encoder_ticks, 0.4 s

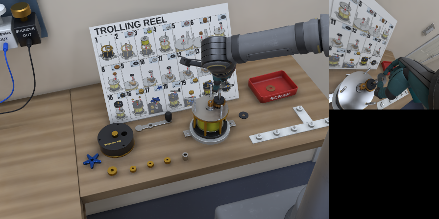R joints 48 50 85 116 -92 79 116, 490 64 989, 6 6 -100, 72 -70 0, 13, tips 14 21 91, 14 56 92, 5 37 56. Torso joints 578. Base. Camera -220 350 1658, 70 -13 -70, -23 -97 -6
2592,2619,3012,3369,997,2942,3372,13,14,21,91,14,56,92,5,37,56,578,0,0,2048

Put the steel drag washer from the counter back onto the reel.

2588,2622,3005,3370,993,2939,3376,0,14,23,89,15,50,90,5,37,56,578,0,0,2048
